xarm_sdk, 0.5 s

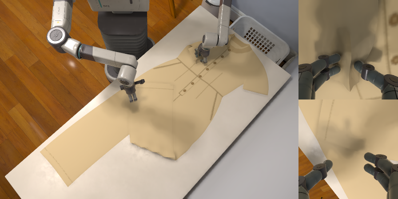R 598 75 173, 0 0 -100, 94 34 0, 57, tips 0 -37 145, 12 37 146, -12 37 146. L 293 516 18, -4 -2 -100, 91 42 -4, 23, tips 0 19 142, 12 -22 145, -12 -22 145. Camera 1018 182 1351, -31 0 -95, 0 100 0
right.set_servo_cartesian([598.2, 74.7, 173.5, 179.9, 0.2, 110.0])
right.set_gripper_position(386)
right.move_thumb(0.0, -37.5, 145.2)
right.move_index(11.5, 36.9, 146.3)
right.move_middle(-11.5, 36.9, 146.3)
left.set_servo_cartesian([293.4, 516.3, 17.9, -177.5, -0.2, 114.7])
left.set_gripper_position(158)
left.move_thumb(0.0, 18.9, 142.3)
left.move_index(11.5, -21.9, 144.7)
left.move_middle(-11.5, -21.5, 144.7)

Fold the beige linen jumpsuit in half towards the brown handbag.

right.set_servo_cartesian([598.4, 74.6, 173.1, 179.9, 0.2, 110.0])
right.set_gripper_position(391)
right.move_thumb(0.0, -37.8, 145.2)
right.move_index(11.5, 37.4, 146.1)
right.move_middle(-11.5, 37.4, 146.1)
left.set_servo_cartesian([286.1, 513.3, 15.0, -176.5, 0.0, 114.7])
left.set_gripper_position(0)
left.move_thumb(0.0, 11.1, 141.5)
left.move_index(11.5, -13.2, 143.7)
left.move_middle(-11.5, -13.0, 143.8)
